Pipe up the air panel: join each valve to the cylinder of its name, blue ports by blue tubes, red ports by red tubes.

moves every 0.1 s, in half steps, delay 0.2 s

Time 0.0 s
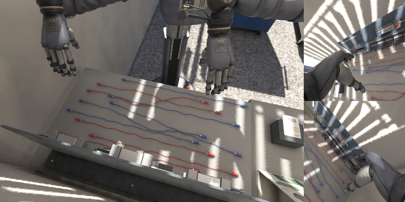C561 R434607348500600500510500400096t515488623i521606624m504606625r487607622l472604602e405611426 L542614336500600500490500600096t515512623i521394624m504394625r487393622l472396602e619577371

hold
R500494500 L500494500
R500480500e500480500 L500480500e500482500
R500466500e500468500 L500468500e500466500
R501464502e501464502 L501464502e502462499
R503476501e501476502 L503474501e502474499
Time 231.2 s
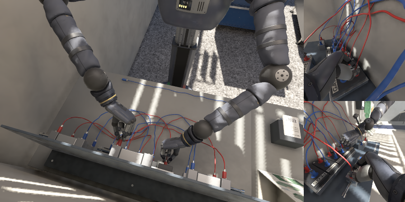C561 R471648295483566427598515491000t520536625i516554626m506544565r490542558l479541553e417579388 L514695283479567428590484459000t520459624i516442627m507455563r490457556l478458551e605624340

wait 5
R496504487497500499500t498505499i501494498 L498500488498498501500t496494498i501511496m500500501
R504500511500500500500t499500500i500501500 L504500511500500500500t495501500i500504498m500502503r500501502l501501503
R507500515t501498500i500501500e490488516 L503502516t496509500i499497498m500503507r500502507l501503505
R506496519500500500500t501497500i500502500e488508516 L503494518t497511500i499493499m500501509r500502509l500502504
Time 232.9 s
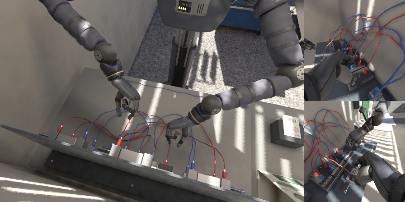C561 R473643316474565429596514477010t516529624i515566625m506542571r490541561l478539558e408584405 L522675299485567427593484467011t515472624i515435625m506456574r490460566l478461558e624626348

R491534564497534499500 L558450536499472503500
R491538564496534499500m500501502r500500502l500500501 L569490545497466503500
R491540566496532499500 L574516550496464501500
R491540566497532499500 L576526549496464501500
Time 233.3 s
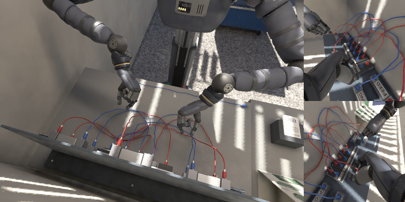C561 R470651332455564437586512451010t516529624i515565625m506542573r490541564l479539559e405597415 L536661308500565424598486488011t515472624i515435625m506456574r490460566l479461559e637626355

R491540564497534499500m500501501r500499501 L576532548497464503500
R490542562496534499500 L576534548497464503500
R491542564496532499500r500499501e510540505 L576532548497464503500
R491542564497532499500e513540502 L574532548499464503500
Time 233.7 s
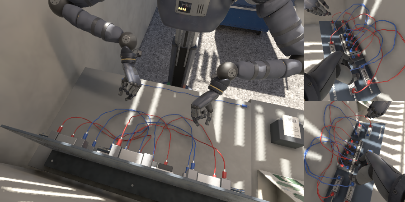C561 R468658345443563447574510433010t515529624i515565625m506543574r490541565l478539560e406604418 L552667317517564425599488512011t515472624i515435625m506456574r490460566l479461559e645630366

R491540564497534499500e516546503 L576532548498462501500
R489542564497534499500e518548505 L576532548496462501500
R489542564497534499500 L576532548496464501500
R488542562498534501500 L576530548497464503500
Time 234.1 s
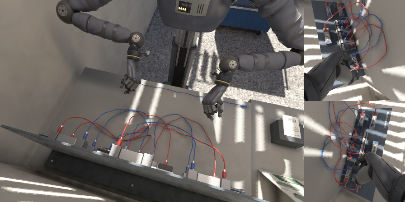C561 R465667359433563461555507417011t515529624i515565625m506543574r490540566l478539560e408613420 L569673328535563431592491539011t515472624i515435625m506456574r490460566l479461559e652632379

R488542562498532501500 L575530546497464503500
R488542562497532499500 L577532545496464501500
R489542564497534499500 L577532545498464501500
R489542564497534499500 L576532548499464503500e517484528
